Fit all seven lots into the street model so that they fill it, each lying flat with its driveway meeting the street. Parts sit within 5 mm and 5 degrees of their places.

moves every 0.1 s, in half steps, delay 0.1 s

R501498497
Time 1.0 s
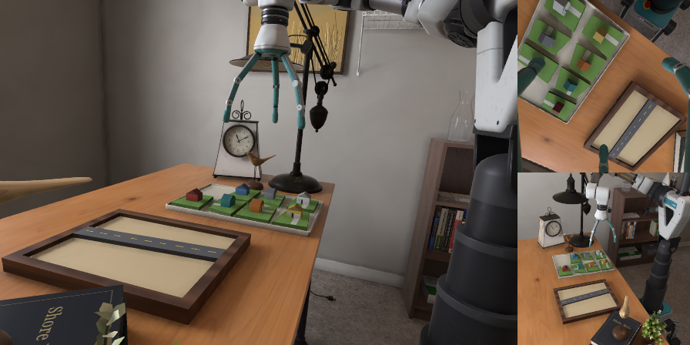C513 R506508431500600500477500403175t500404700i583548700m417548700e559413498

B500503500
B501512502
B502524503
B502537505
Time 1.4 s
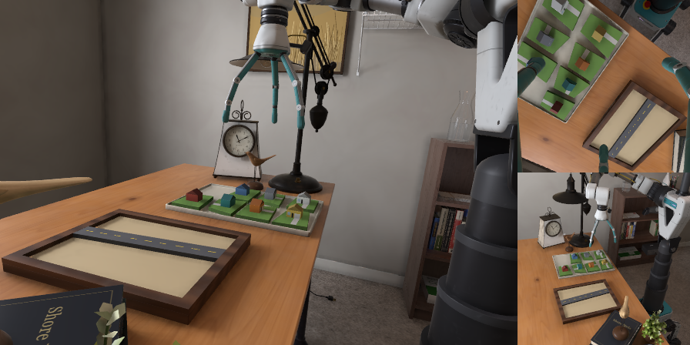C513 R504509428500600499478499403175t500404700i583548700m417548700e556412493

R499496484 B503548506
B503557507
B504563508
B504566509
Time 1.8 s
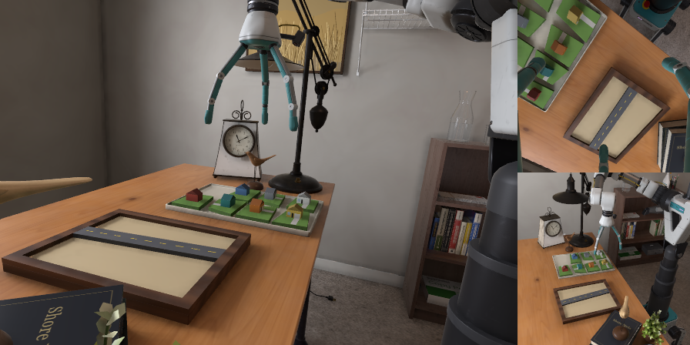C513 R498508406500600500479500402175t500404700i583548700m417548700e549412476

B504567509
B504566509
B504563508
B504558508
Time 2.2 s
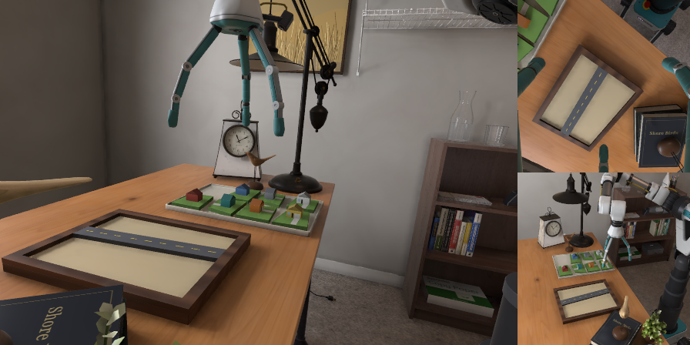C513 R489508376500600500482500402175t500404700i583548700m417548700e540412449

B503550507
B502541505
B502530504
B501518503
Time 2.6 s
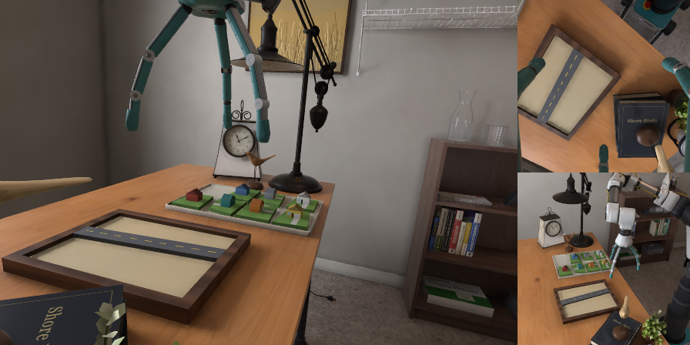C513 R484508355500600500484500401175t500404700i583548700m417548700e534413428

hold
hold
hold
hold
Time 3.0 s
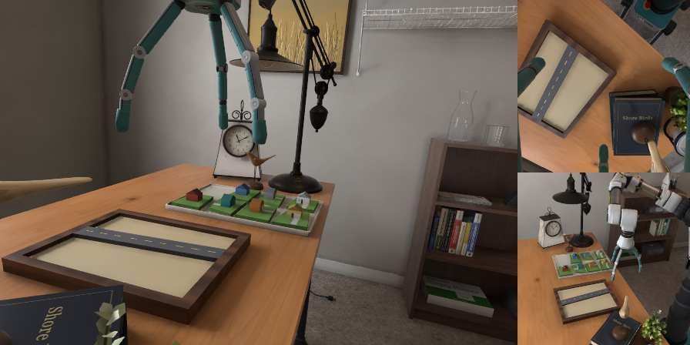C513 R483508353500600500484500401175t500404700i583548700m417548700e532413424

hold
hold
hold
hold
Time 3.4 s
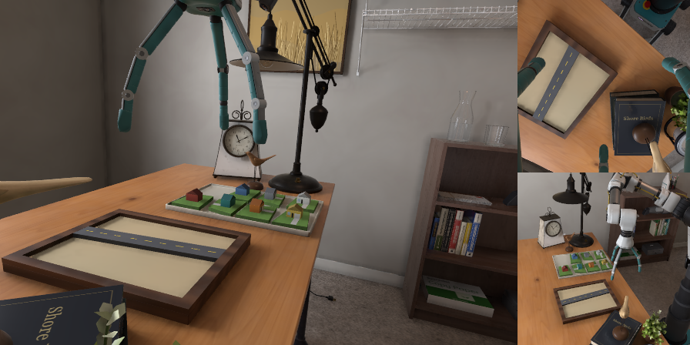C513 R483508352500600500484500401175t500404700i583548700m417548700e532413423

hold
hold
R508502511500498500500t500501500i499499500m501499500
R514506526500494500500t500507500i494497500m506497500
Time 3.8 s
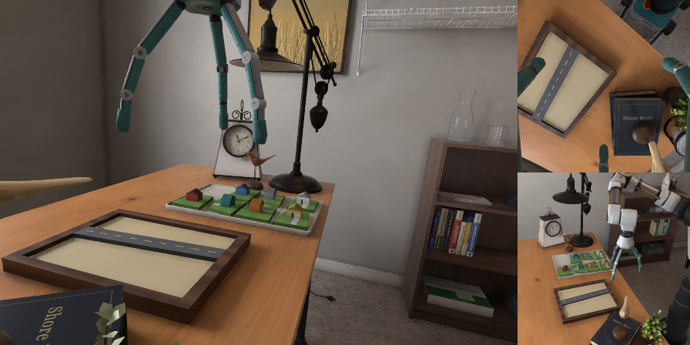C513 R483509353500600500484500401175t500404700i583548700m417548700e532413423

R527512551500490500500t500512500i490494500m510494500
R536516572500484500500t500511500i490495500m510495500
R542520582500480500500t500511500i491495500m509495500
R542520587500476500500t500511500i491495500m509495500
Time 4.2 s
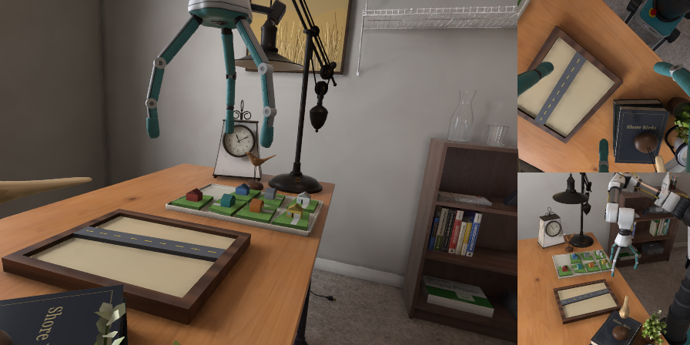C513 R488511364500600499493499400150t500419700i571541700m429541700e541417432

R542522587502474499500t500511500i491494500m509494500e584532560
R541520585502472499500t500511500i491494500m509494500e586536556
R542522584502472499500t500511500i491494500m509494500e586550551
R541520582502470499500t500511500i490495500m510495500e590558550
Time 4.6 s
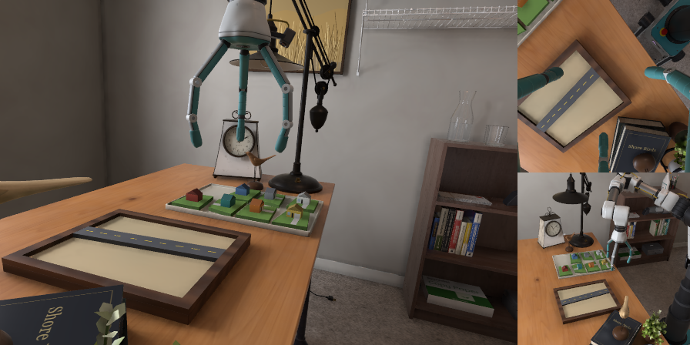C513 R494515377500600499507499400125t500432700i560534700m440534700e552421440

R542522584502468499500t500511500i490495500m510495500
R541520585503466501500t500511500i490495500m510495500
R541520585502466499500t500511500i490494500m510494500
R541520585500466500500t500512500i490494500m510494500
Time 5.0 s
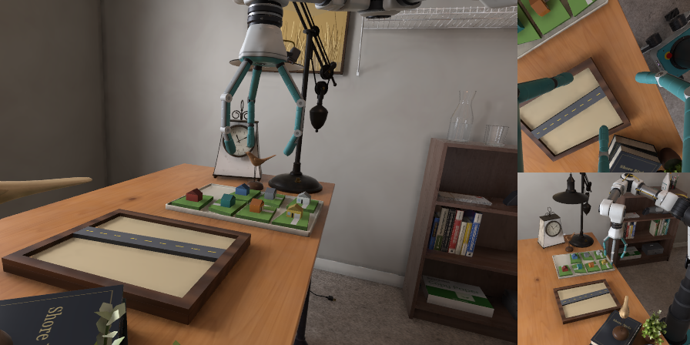C513 R502520394500600500529500404093t500448700i546527700m454527700e571433448

R541520585500466500500t500512500i490494500m510494500
R541522582501464502500t500512500i490494500m510494500
R542520582503464501500t500505500i491495500m509495500
R540520583502464499500t500504500i495497500m505497500
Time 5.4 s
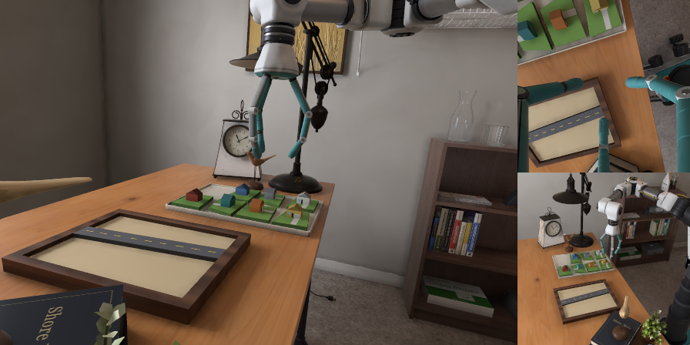C513 R509523408500600499546499411066t500462700i535520700m465520700e584439451

R539520586502464499500t500504499i497498499m503498499
R541520585502464499500t500509498i492495498m508495498
R542520584503464501500t500500499i499500500m501500500
R542520582503464501500t500497501
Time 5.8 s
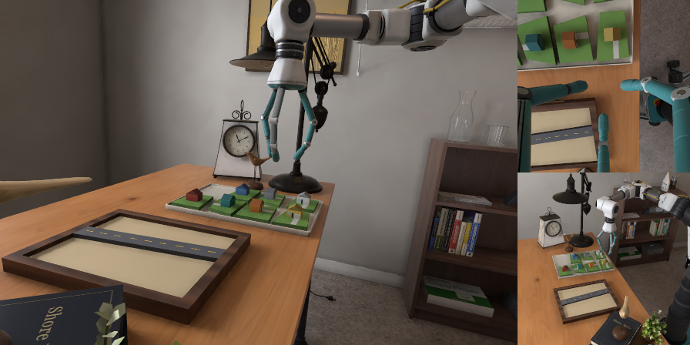C513 R516527425500600499566500425050t500469698i527516699m473516699e601447451

R541522585502466499500i504502501m496502501
R541520585500466500500
R541520585500468500500
R542520584501468502500
